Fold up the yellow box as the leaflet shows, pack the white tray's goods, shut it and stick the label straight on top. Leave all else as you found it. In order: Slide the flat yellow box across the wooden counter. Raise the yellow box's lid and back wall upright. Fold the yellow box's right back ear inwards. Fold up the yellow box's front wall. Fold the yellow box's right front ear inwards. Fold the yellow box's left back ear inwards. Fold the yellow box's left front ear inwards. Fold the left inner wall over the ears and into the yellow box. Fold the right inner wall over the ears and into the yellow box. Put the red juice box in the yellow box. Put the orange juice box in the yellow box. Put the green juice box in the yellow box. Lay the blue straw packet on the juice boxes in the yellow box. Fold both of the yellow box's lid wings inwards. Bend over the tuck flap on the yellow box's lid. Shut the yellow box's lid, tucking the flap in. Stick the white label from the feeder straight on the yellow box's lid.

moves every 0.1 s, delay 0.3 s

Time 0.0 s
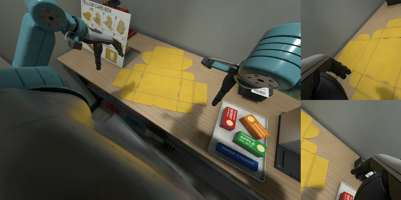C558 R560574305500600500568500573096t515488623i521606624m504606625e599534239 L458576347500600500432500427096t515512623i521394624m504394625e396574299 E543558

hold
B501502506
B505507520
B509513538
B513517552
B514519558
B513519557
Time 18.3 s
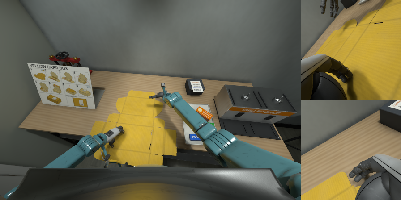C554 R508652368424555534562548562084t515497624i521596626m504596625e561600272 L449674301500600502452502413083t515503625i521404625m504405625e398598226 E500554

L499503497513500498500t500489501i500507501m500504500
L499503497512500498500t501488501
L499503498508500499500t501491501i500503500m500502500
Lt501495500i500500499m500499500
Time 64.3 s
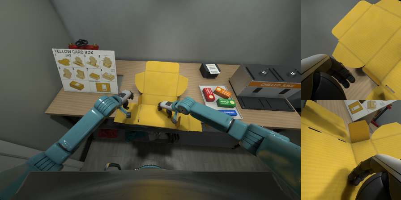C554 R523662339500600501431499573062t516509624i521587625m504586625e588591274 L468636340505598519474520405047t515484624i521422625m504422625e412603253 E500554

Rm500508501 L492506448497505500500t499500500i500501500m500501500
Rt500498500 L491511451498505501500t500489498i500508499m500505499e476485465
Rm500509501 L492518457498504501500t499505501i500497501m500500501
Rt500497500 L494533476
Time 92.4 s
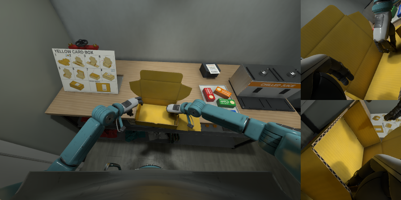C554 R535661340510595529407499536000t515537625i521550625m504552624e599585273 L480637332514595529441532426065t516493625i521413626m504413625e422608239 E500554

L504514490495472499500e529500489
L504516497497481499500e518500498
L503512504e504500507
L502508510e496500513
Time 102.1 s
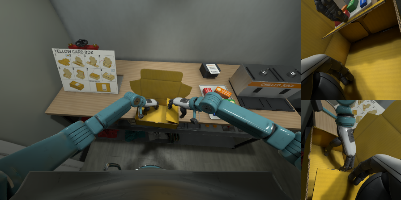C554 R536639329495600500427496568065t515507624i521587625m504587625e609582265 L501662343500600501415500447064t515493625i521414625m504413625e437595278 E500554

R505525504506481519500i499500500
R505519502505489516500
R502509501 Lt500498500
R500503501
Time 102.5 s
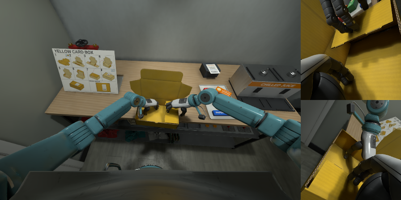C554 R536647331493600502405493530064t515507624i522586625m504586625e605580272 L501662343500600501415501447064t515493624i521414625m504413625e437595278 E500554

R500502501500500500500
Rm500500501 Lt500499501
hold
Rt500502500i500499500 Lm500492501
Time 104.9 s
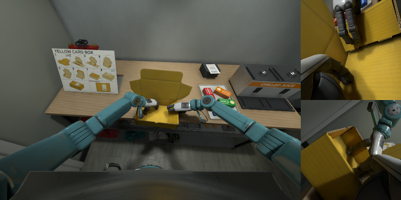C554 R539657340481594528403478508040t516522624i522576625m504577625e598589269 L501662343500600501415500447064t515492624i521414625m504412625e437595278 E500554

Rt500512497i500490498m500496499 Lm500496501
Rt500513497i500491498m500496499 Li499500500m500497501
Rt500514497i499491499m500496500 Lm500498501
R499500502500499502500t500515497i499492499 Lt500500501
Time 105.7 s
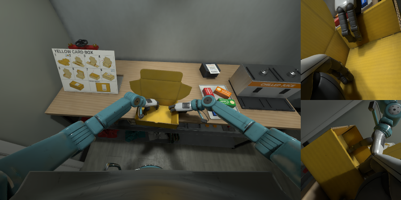C554 R540658340480594528403477506023t516529623i521566625m504569624e598589269 L501662344500600501416501446068t514495625i521413625m504410625e437595278 E500554

R499499502500499503500t500518494i499485496m500496499 Lt500498500
Rt500519493i499484495m500495499 Lt500497500m500502501
Rt500520493 Lm500503501
Rt500521493i499483495
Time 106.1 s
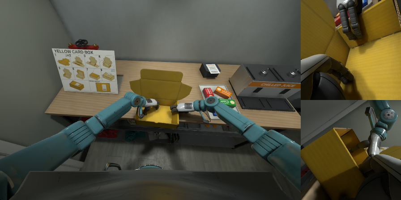C554 R541658340473592529405470504019t516532623i521566625m504566624e596591268 L501662344500600501416501446068t515495624i521413625m504410626e437595278 E500554

R500498501t500522492i499482494m500495498 Lt500496500m501504501
R501498501
R502498501t501525491i500479493m500492498 Lt501495500m501505501
R503498501t501526490
R503498501t501527489i499478492m500491497
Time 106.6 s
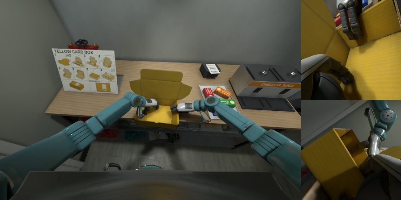C554 R541658340472592528405470504019t516532623i520566625m504566624e596591268 L501662344501600501416501446068t515495624i521413625m504411626e437595278 E500554

R503498501 Lm500506500
Rt501527488i498476490 Lm500507500
Rt501528488i499475490m501490496
Lm500508500
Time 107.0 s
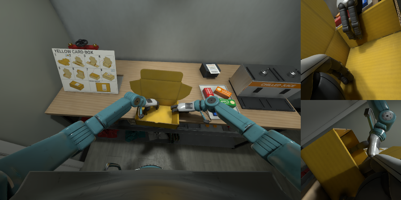C554 R542658340472592528405469504018t516533623i521566626m504566625e596591268 L501662343501600501415501447066t515493624i521413625m504411626e437595278 E500554

Rt502530487i501474490m501489496
hold
R503497501500501499500t502531485i499473489m500488495 Lt500496501m500508501
R503498500500501498500
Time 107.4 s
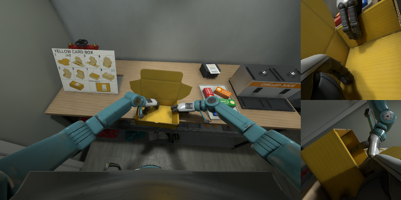C554 R542658340472592528405469504017t516534623i520566626m504566625e596591268 L501662343500600501415501447066t515493624i521413625m504412625e437595278 E500554

Rt501531484
R503497501500500499500t502532484i501475489m501490496
Lm501506500
Rt502525489i501481492m500494499
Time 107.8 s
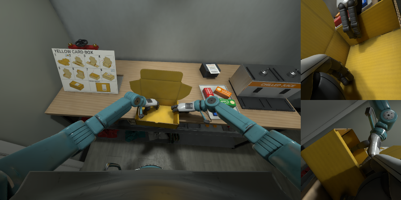C554 R542658340473592528404471505010t515536623i518561624m504562623e597590267 L501662343500600501415501447064t515493625i521413625m504413625e437595278 E500554

R500498501t502526488m500493498
R500499500501501498500t501525488i498482492
R499503499507504490500t499519492i498486494m500496498 Lt500497499
R498506497513506483500t498512495i497491496m500498499
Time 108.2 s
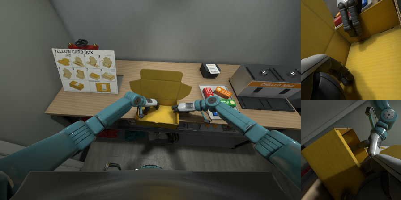C554 R543658340474592528404472505004t516539622i522558624m505559623e598590267 L501662343500600501415500447064t515493625i521413625m504414625e437595278 E500554

R498507496514506483500t497509496i497493497m500499499 Lm500503500
R498508497512505486500t498508497e509494498 Lt501498500m500503501
R497509498511504488500t499505499i500494499e502502494 Li501501500
R498508498512503491500t500504500i500495499m500499500e498509487
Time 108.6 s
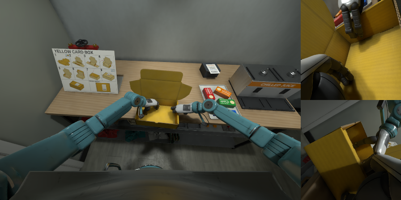C554 R543659340492591541401487508004t516539622i521558624m505560623e602589265 L501662344500600501415500447063t515492624i521413625m504415625e437595279 E500554

R499508498512501495500i500496499m499500500e496513483
R501507498512500497500t501507498m499499500e496513481 Lt501499500m500502501
R501507497513500498500i500495499m500500501e494514479
R500507498513500498500 Lt501499501i499500500
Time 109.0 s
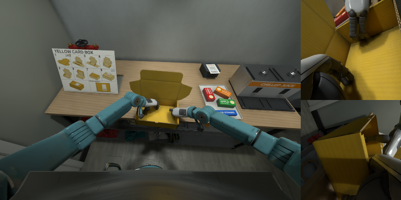C554 R542660340507582557401499513006t513537623i521557624m505559623e604589262 L501662343500600501415501447063t515492624i522413625m504415625e437595278 E500554

R500507498512500498500 Lm501501501
R501508497508500498500
Lt501500500
Ri499496499 Lm500500501
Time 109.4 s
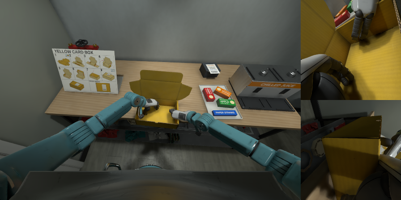C554 R542659340508570571401499513006t515537624i522557625m504559624e602594254 L501662344500600501415501447063t515492624i521414625m504415625e437595278 E500554

hold
R502509497502499498500t499510497i499495498m500499500 L496508496
R501508498496499499500t500518494i499491496m500497499 L496489497t501501500m500499501
R502505499489499500500t501522491i499488495m500495498 L496466497
R502503501485500501500 L498446499t500501500
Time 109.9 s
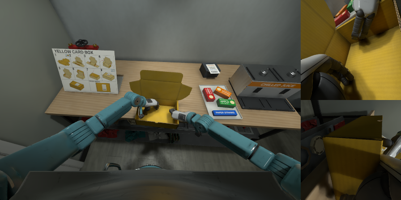C554 R542659340509568572401499513007t516536624i521557625m504559624e601596252 L501662344500600501415500447063t515492624i521413625m504415625e437595278 E500554

R502501502482500502500t503521491i499485494m500495498 L496444497500499500500m500500499
R502500502481500502500 L482459489501496499500
R503500503481500502500 L465477480501492498500
R510499509487499501500 L454491472501490498500
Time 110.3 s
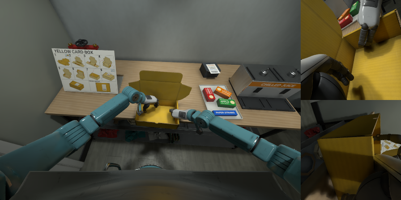C554 R542660340508578562401500513004t514539623i521557625m504558624e603591258 L500649342499600499415499447064t516492624i521413625m504414626e432594278 E500554

R519499517 L451498470502489498500
R524500521499499500500t503518493i500486494 L451502470502488498500
R524500522500499500500t503519493i500485494 L451503470502489497500
R523500522500499500500t504520492m500494498 L451509470502489497500t499500500
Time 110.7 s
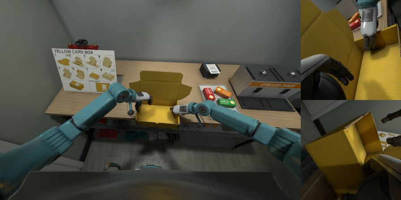C554 R544659341505591541401500512004t514539623i520557625m504559624e604584268 L488637335501600502421502439064t516493624i521413625m504414625e416596271 E500554

R523500522500499500500 L453516471502489498500
R524501522499499499500t504521491 L455521472502490498500
R524502522499499499500 L455523473503490498500
R524502523500499500500 L455524473503490498500
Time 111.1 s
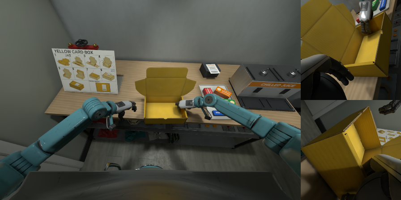C554 R554659350504591541401499511004t514538623i521557625m504559624e602583272 L467638322505600506433508426064t516493624i521413625m504414625e397595251 E500554

R523502521500499500500 L458523474502490498500
R515502513 L472516483501493499500
R506502505 L489507493
R502501501500500499500
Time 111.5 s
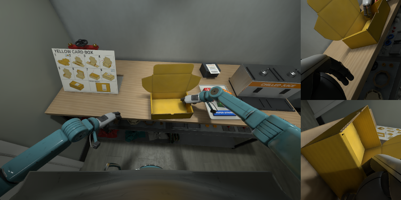C554 R564659359503591541400499509004t514538623i521557625m504559624e595583278 L448648310507599511445513417064t515493624i521413625m504414625e386589231 E500554

Rt504518493i499487495m500495498
R501501500t503512496i500491497m500497499
Rt501505499i500497499m500499500
Rt500499500i500500499m500501500
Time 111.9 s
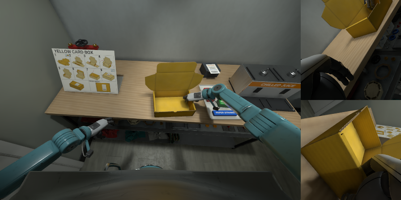C554 R567659363503591541400500508004t514539623i521557625m504559624e591582282 L440652306507599512450514414064t515493624i521413625m504414625e383586224 E500554

Ri500501500
Rt500499500i500502500m500502500
Rt500498500i500502500m500502500
Rt500494500i500505500m500505500
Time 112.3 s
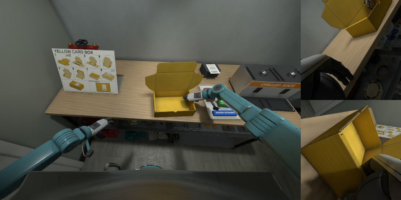C554 R568659363503591541400500508007t514537624i521558625m504560624e591582282 L440652306507599512450514414064t515493624i521413625m504414625e383586224 E500554

Rt501488500i500510500m500510501
hold
Rm500504501
hold
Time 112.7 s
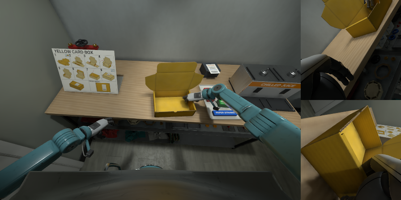C555 R568660363503591541400500508015t514533624i521562625m504564624e591582282 L440652306507599512450514414064t515493624i521413625m504414625e383586224 E500554

hold
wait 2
R500498500
R500480500
R500459500
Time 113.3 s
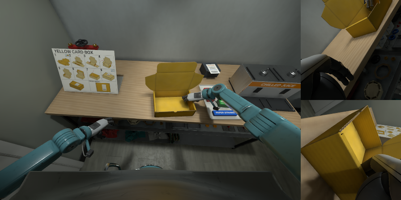C555 R568660363503591541400500508031t515524624i521569625m504570625e591582282 L440652306507599512450514414064t515493624i521413625m504414625e383586224 E500554

R501448500
R500449499
R500467499
R500487500
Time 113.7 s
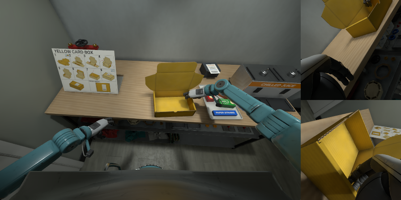C555 R568648363503591541400500508031t515524624i521570625m504570625e598579279 L440652306507599512450514414064t515493624i521413625m504414625e383586224 E500554

hold
hold
hold
hold
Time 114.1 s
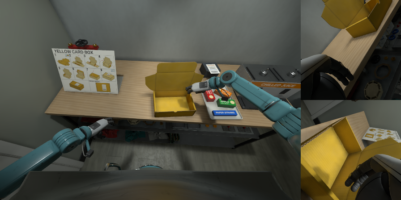C555 R568636363503591541400500508031t515524624i521570625m504570625e606574277 L440652306507599512450514414064t515493624i521413625m504414625e383586224 E500554

Re502497501
R499500499
hold
hold
hold
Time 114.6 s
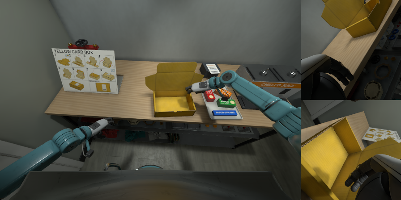C555 R568637363503591541400500508031t515524624i521570625m504570625e606573278 L440651306507599512450514414064t515493624i521413625m504414625e383586224 E500554

R500502500e497508498 L500502500
R500508500e491524495 L500508500e499506502
R500515500e488537494 L500515500e499513502
R500517500e488538495 L500516501e499515501
R500510501e489528496 L500510501e499511501
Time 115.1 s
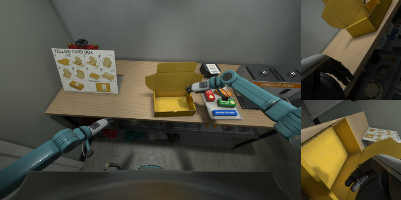C554 R568636362503591541400500508031t515524624i521570625m504570625e606574277 L440651306507599512450514414064t515493624i521413625m504414625e383586224 E500554

R500502500e492515498 L500502500
hold
hold
L500501500
